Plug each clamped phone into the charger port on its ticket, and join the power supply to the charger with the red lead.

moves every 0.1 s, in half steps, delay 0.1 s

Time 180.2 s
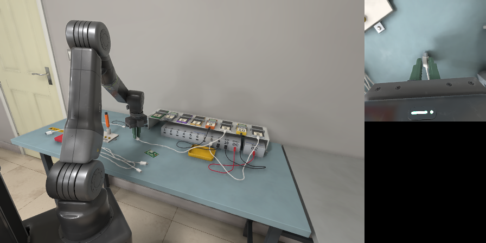C523 R443621471494600506568500573014e428497403

R510502507
R510500507
R509500509
R509500509
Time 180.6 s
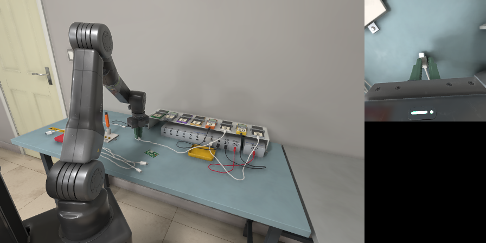C523 R444622473494600506568500573014e429498405

R508500506
R505500503
hold
hold
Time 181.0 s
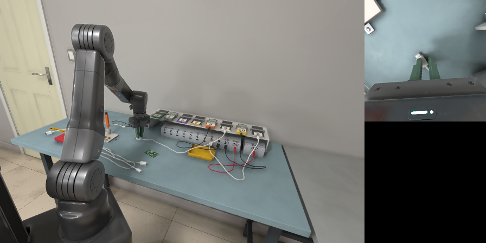C523 R446622474494600506568500573014e430499407

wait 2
R499494497
R499488497500498500500
R501484498502496501500
R502482496503492504517
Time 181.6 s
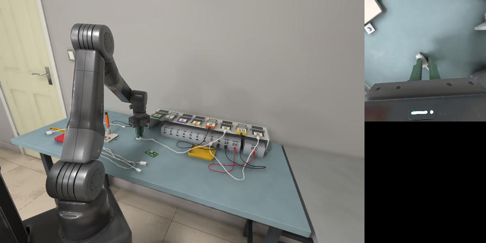C523 R446621474494600506568500574014e430499406

R503486495505484507500
R503490495510476512500
R503492495510472515500
R503492495510472515500
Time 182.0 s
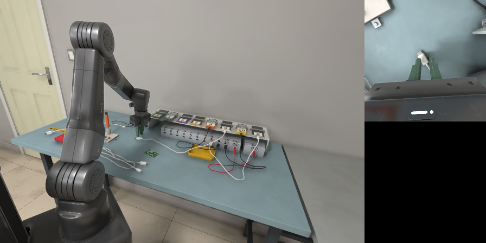C523 R446618474488599509559500581029e431498403

R502492496509472516500
R503490495508470515500
R502490492507470517500
R502492492507472517500
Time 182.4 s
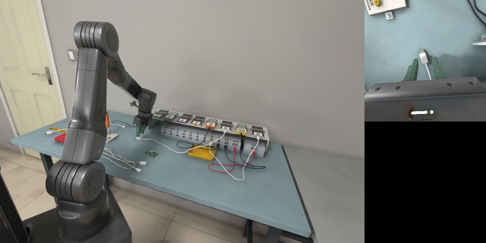C523 R447617473475596511540500592031e435498403

R503494495504476514500
R502496496502482510500
R501496498502490505500
R499498497501496503500
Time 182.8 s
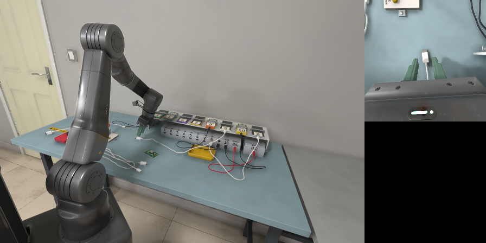C523 R447616472463593509523500597031e438499404

hold
hold
R494512499500498500500
R489528499
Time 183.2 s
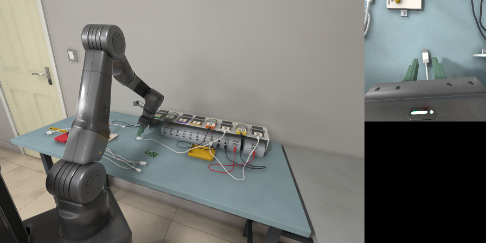C523 R447616472462592508521500598031e439499405

R491536500500498500500
R496534500
R497520501
R498506499
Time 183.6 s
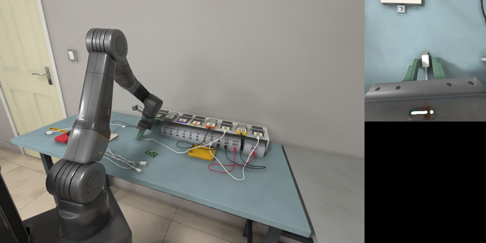C523 R445623472462592507520500598031e439501409

hold
R499498497500500500469
hold
hold
hold
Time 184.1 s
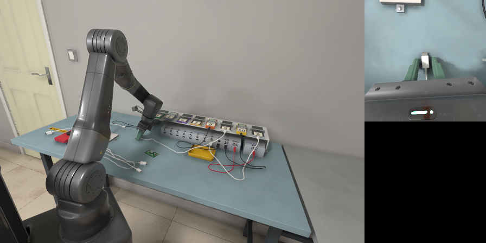C523 R445623473462592507520500598018e439502410

hold
hold
R501482498
R504464497
R513452493501508498500
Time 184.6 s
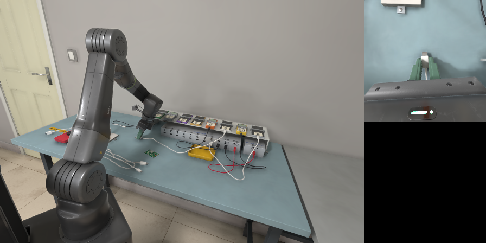C523 R445621473462592507520500598015e439501409

R523448490500518500500
R541446488500530500500
R558444485500542500500
R575438478500552500500
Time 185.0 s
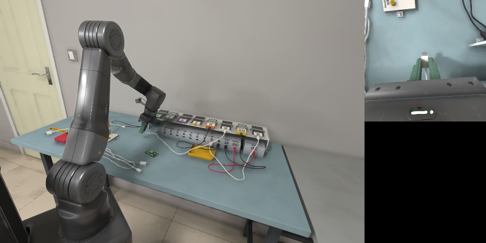C523 R452610471464592514536500593015e439497401

R583432476502560501500
R582434478500560500500
R577440479500556500500
R566454483500546500500
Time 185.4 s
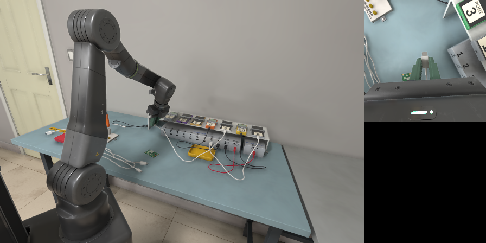C523 R469597466472592528572500570015e440492387

R553468485501538498500
R538482488501528498500
R527492492500520500500
R519498494500514500500
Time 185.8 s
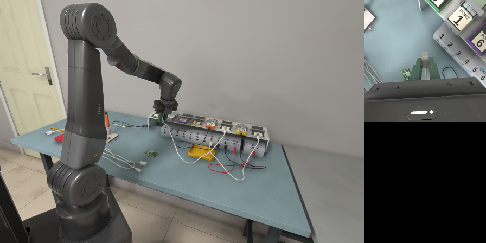C523 R480591464481592535587500549015e440490381

R518502496500512500500
R527508492500518500500
R540516489500528500500
R553528485501540498500
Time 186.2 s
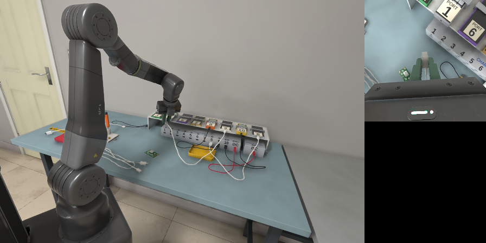C523 R485592462485592536593500537015e441490380

R567542481501548498500
R577556478500556500500
R582562478500560500500
R577558479500554500500
